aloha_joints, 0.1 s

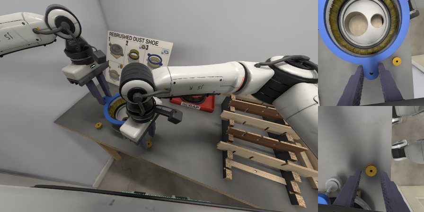R joints 91 2 -87 106 -89 92 -141, 308 63 63, 0 0 -100, -91 42 0, 42. L joints 107 54 -97 105 -79 94 -55, 445 263 126, 0 0 -100, -96 26 0, 32. Torso joints 340. Base. Head 5 49. Camera 148 7 446, 65 6 -76, 9 -100 0
[1.862, 0.946, -1.686, 1.831, -1.376, 1.645, -0.956, 0.25, 1.581, 0.038, -1.526, 1.851, -1.548, 1.611, -2.468, 0.33, 0.340, 0.000, 0.000, 0.000, 0.089, 0.856]

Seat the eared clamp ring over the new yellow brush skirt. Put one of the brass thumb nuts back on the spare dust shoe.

[1.853, 0.948, -1.687, 1.832, -1.379, 1.635, -0.959, 0.00, 1.583, 0.035, -1.527, 1.848, -1.546, 1.613, -2.466, 0.33, 0.340, 0.000, 0.000, 0.000, 0.087, 0.856]
